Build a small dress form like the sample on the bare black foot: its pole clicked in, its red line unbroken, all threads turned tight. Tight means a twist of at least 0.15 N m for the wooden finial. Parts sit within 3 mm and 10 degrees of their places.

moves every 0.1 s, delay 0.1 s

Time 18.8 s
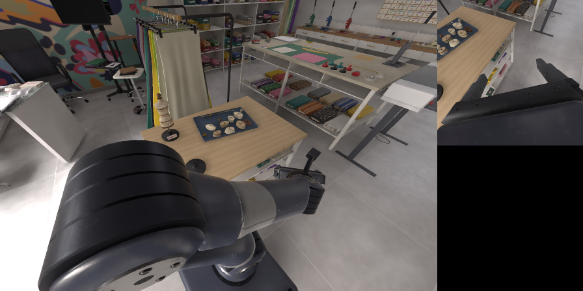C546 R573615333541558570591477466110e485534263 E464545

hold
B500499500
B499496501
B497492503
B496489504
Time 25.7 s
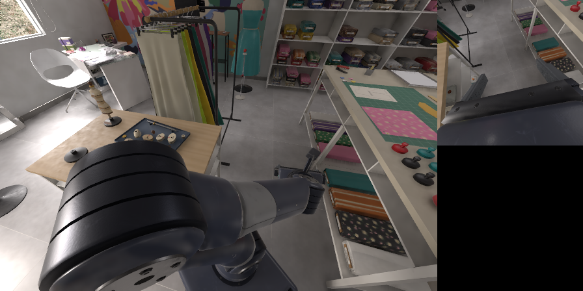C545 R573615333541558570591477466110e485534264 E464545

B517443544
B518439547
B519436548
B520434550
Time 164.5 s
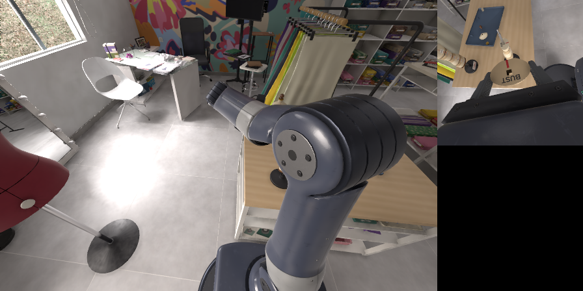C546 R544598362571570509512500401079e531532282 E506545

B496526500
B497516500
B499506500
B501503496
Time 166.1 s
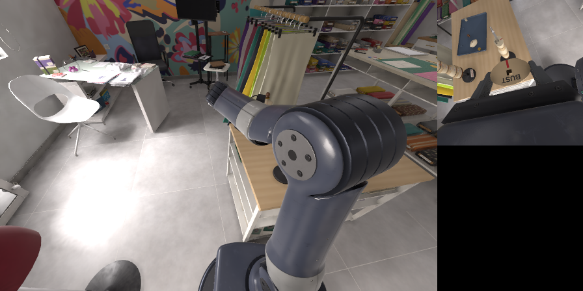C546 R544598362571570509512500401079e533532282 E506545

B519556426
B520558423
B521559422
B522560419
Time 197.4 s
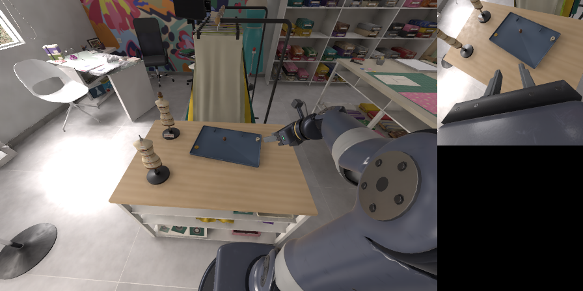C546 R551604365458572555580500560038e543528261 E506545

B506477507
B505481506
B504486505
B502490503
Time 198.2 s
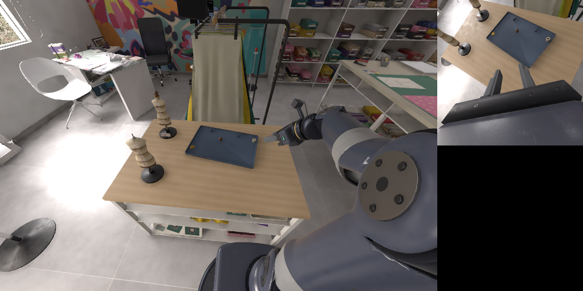C546 R552604364458572555580500560038e545528261 E506545

hold
R502508509
R503516520
R505524531
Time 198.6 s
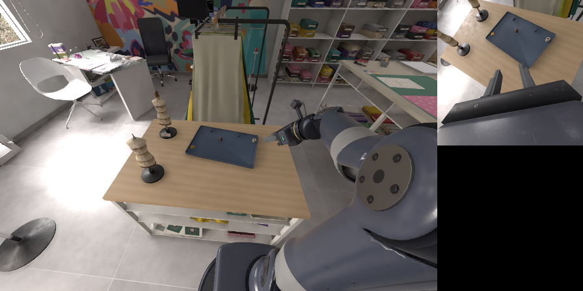C546 R552609371458572555580500560038e547528267 E506545

R506528536
R507530538
R506531539
R507532539
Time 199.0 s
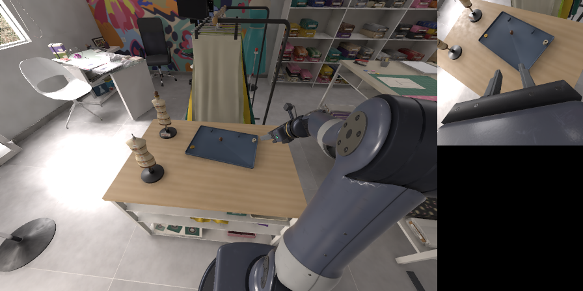C546 R555623388458573555580501560038e554533286 E506545

R507532539
R506531538
R506531539
R506532539
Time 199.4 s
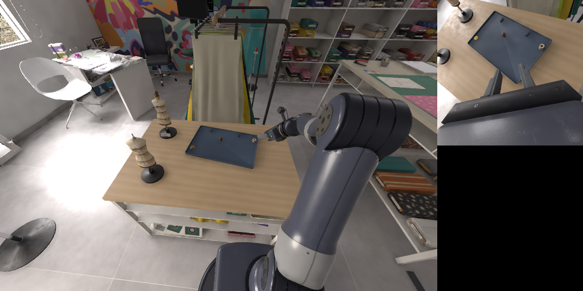C546 R557637405458573554580501560038e560544306 E506545

R506532538
R507532538
R507532538
R506532537
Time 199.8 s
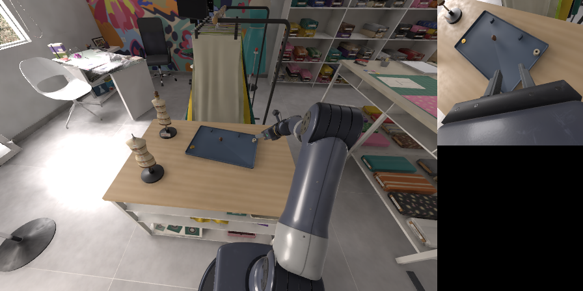C546 R560651420458573554580501560038e563559322 E506545

R506532537
R507533537
R507534536
R506534535
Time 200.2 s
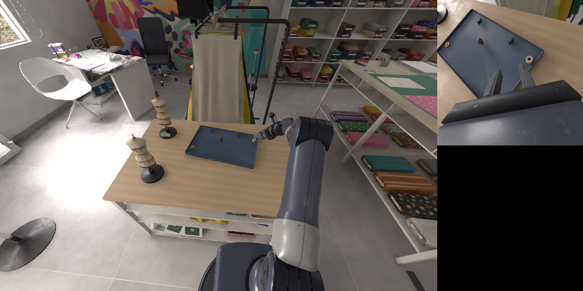C546 R562666436458573554580501560038e566579335 E506545

R505535535
R505534531
R505533527
R504526518
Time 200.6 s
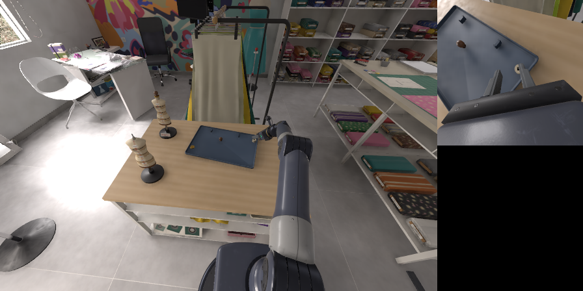C546 R564681450458573554580501560038e567607343 E506545

R502519510
R501509504
R501504501
R501500500
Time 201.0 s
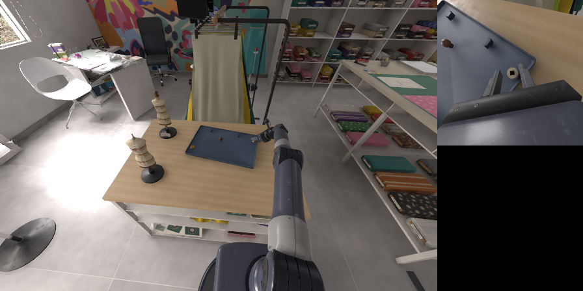C546 R565687453458572555580501560038e567617344 E506545

hold
hold
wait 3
R499498499
hold
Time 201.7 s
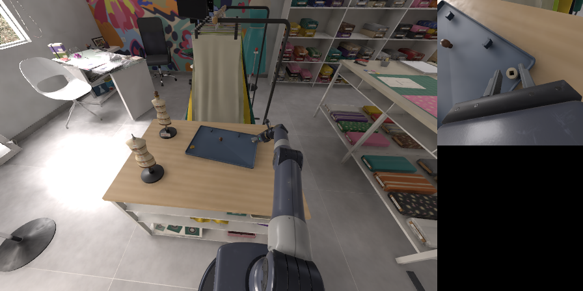C546 R564687453458572555580501560038e567617344 E506545

hold
hold
R498506500500501500500
R496512501
R496511500500501499500
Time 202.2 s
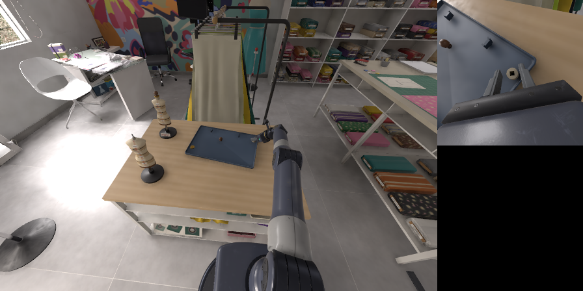C546 R563691454459573555581501559038e567620344 E506545

R499504500
hold
R500500499
hold
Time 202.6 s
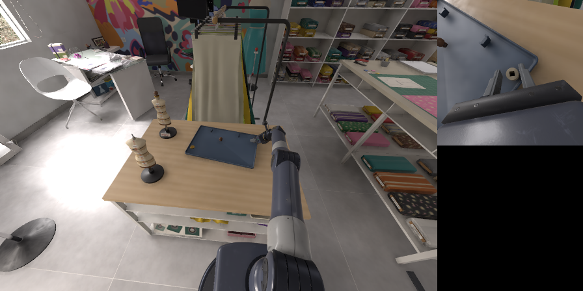C546 R563691454460573556581500559038e566621344 E506545

hold
R500499498500500501462
hold
R500499499
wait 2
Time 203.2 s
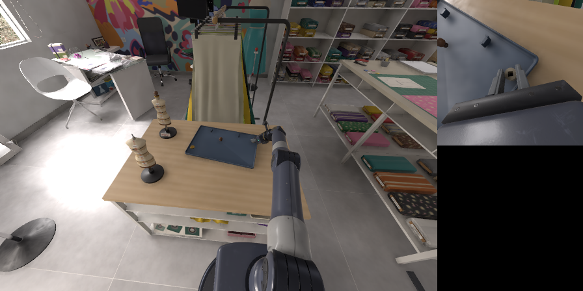C546 R563691454459572555581501559025e566621344 E506545

hold
R500492499
R500479499
R496467496
R489460491500499499500
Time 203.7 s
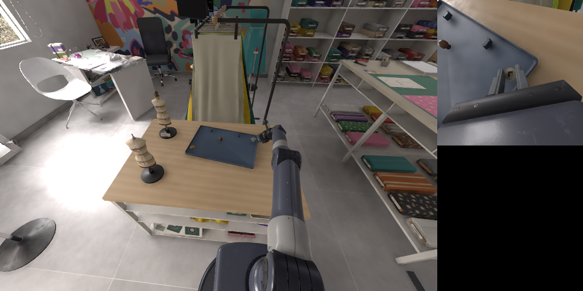C546 R563684453459572556581501559025e566612344 E506545

R481457486500497499500
R472460480500493500500
R467464477500489501500
R464466475499487500500
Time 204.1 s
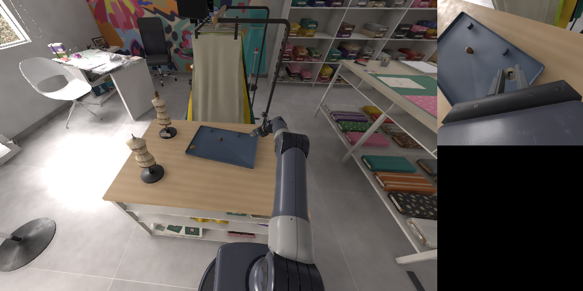C546 R552666446454572552575500566025e561589340 E506545

R463468474499486500500
R463469473500486500500
R462469472500485501500
R461469472500485501500
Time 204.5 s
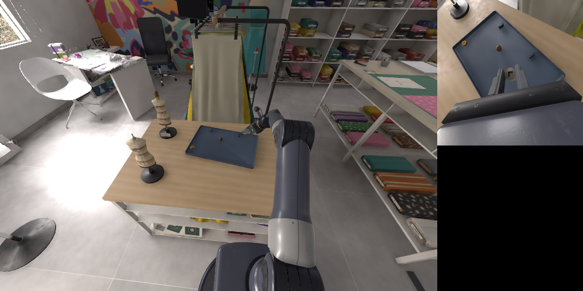C546 R535653434445572541560500580025e555574334 E506545

R462470473500486500500
R462471472499486500500
R462471472499485500500
R463471473500486500500
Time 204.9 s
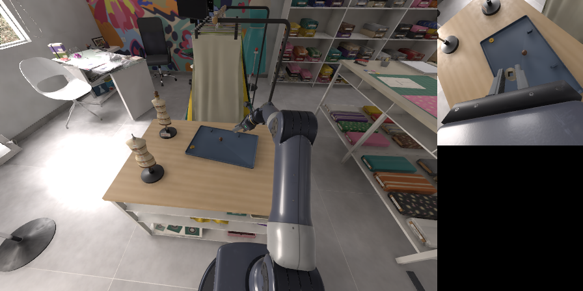C546 R518640423438573528541500591025e549564328 E506545

R462471472500486501500
R462472471500486501500
R463473471499486500500
R462472471499486500500
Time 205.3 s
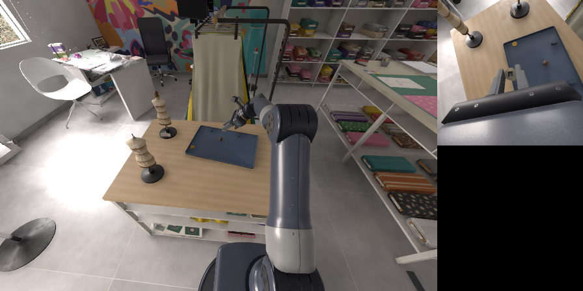C546 R504630412433573517524500597025e542556322 E506545

R462472471500486500500
R463473471500486501500
R463472471500486501500
R463472471500486500500
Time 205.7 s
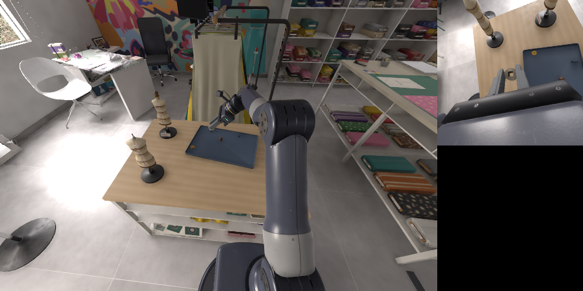C546 R484616398431573500500500600025e535551317 E506545

R463473471500486500500
R463473471500486500500
R464474472499487501500
R464473473500489501500
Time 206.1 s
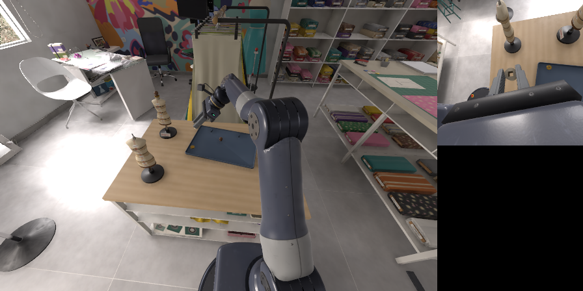C546 R470606387433573488482500598025e528549313 E506545

R468476476500492500500
R474481480
R484488487
R494494494500500501500
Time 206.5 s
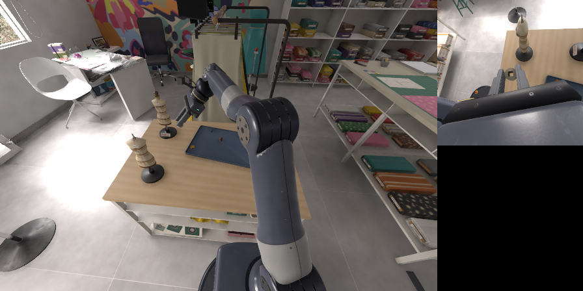C546 R457597378434573481473500596025e524547309 E506545

hold
hold
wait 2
R502499499
hold
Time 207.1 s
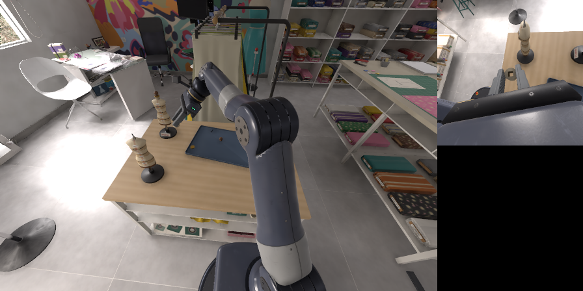C546 R456597377434573481473500596025e524547309 E506545

R502499499
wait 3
R501499498 B500503500
B501514500
B503528499
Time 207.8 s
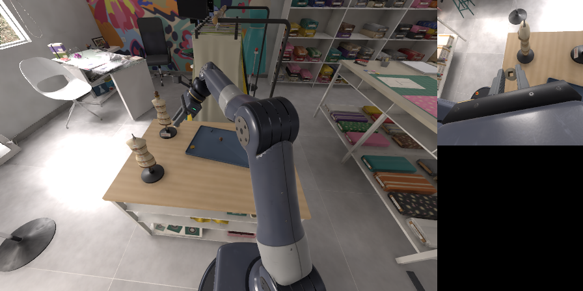C546 R456596377434572481473500596025e522547309 E506545

B504542498
B504551498
B504556498
R501499499 B505558498
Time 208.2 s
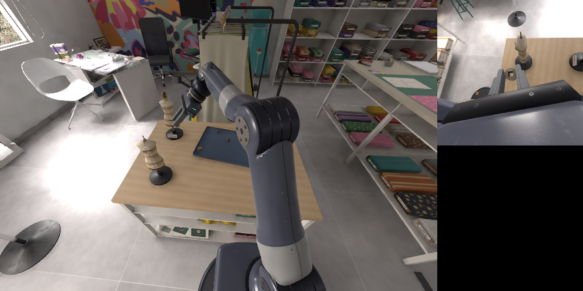C546 R456597377434573481473500596025e520547309 E506545

B505554498
B504546499
B503535499
B502522499
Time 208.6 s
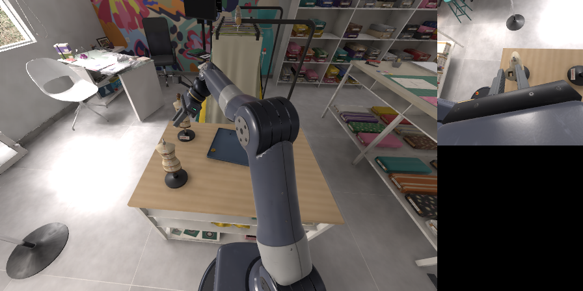C546 R456597377434573481473500596025e523547309 E506545

hold
hold
R502510497 B500500500
R499523497
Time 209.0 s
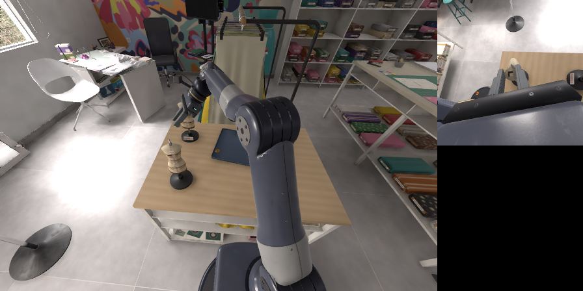C546 R457597377434572481473500596025e524547309 E506545

R498526497
R501520497
R502510498
R502503499
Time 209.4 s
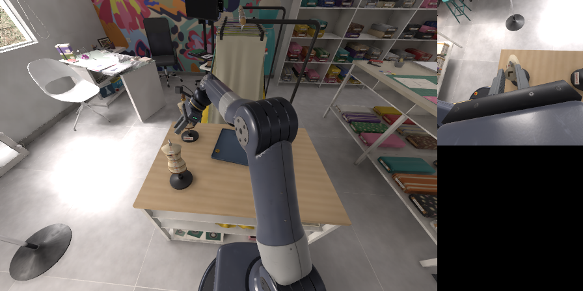C546 R456607376434572481473500596025e524547309 E506545

hold
R501499499
hold
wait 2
R491499496500499500500
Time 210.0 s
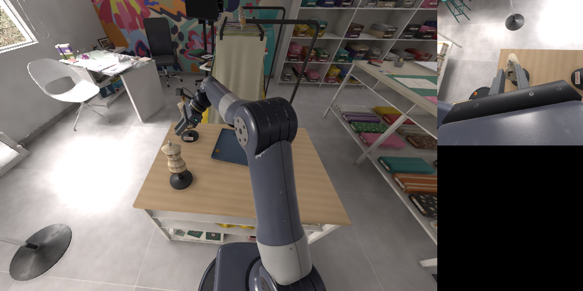C546 R456608376434573481473500596025e523547309 E506545

R480501493500498500500
R475505492500498500500
R477508492
R486510494
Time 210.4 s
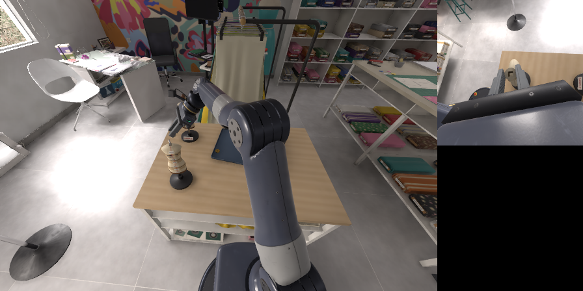C546 R446610373435573479470501595025e519549310 E506545

R496511497
R501511499
R501512499
R501513499501499500500
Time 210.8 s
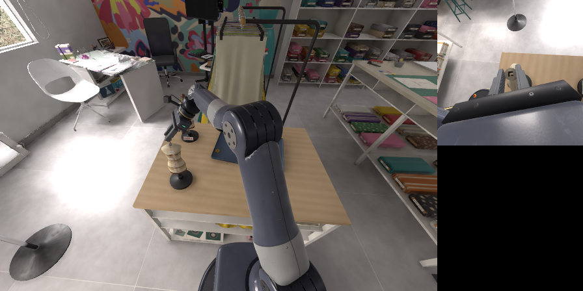C546 R445615373434573479470501596025e518550311 E506545

R501514499
R501513499500500500500
R501510499
R501506499
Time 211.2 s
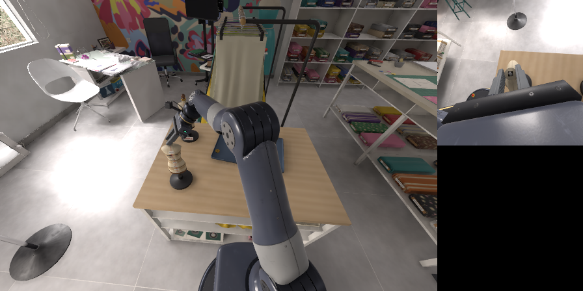C546 R445621373435573479470500595025e517552312 E506545

hold
hold
R501502499500500500518
hold
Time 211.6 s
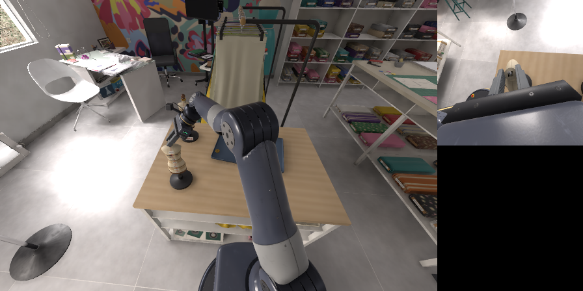C546 R445621373434572479470500595028e517552312 E506545

hold
hold
R503497499
R512493502
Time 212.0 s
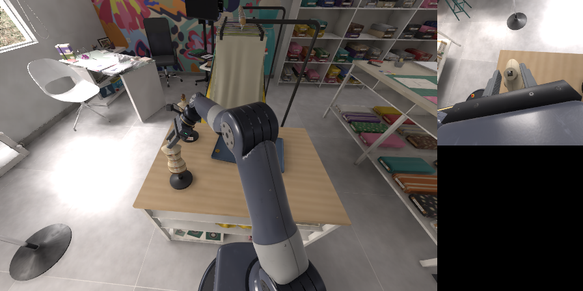C546 R445622373434572479470500595042e517552312 E506545

R523488506
R534486512
R540490516
R539504523500503500500
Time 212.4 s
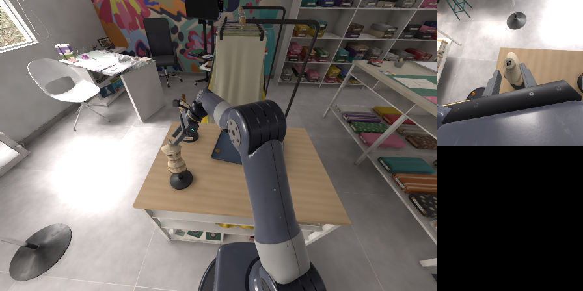C546 R458617378434572479470500595042e523551313 E506545

R535520528500506500503
R531529530500509499500
R527532529500510499500
R525534529500511500500
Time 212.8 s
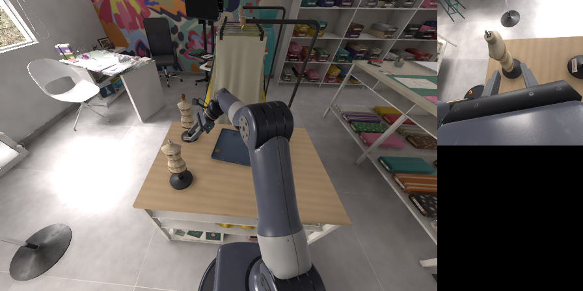C546 R472629391433573487482500598045e529557321 E506545

R525535529500511500500
R524536529501511500500
R523537529501511499500
R522538528500511499500
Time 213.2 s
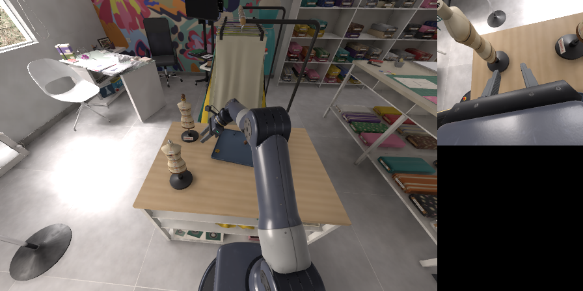C546 R481643403431573497496500600045e533566330 E506545

R521538527500511500500
R521539527501511500500
R520539526501510500500
R519540526500510499500
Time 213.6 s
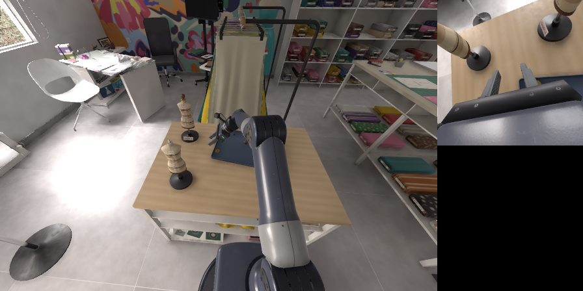C546 R491663417432573509514500599045e537579338 E506545

R518541526500511499500
R517541523501510500500
R514539519501508500500
R510532514501505500500
